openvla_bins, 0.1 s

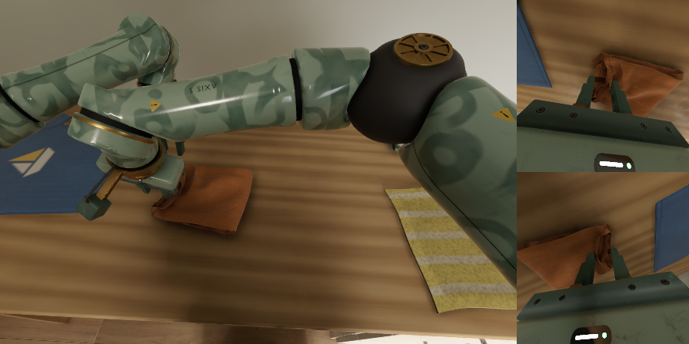R -199 35 425, -21 43 88, -96 -27 -10, 30. L -199 -56 500, -9 73 68, 99 16 -4, 30. Base. Head 3 50. Camera 1249, 0 -64 -77

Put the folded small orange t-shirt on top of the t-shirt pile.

142 128 124 131 133 125 69 142 128 125 129 131 126 69 128 128 128 128 128
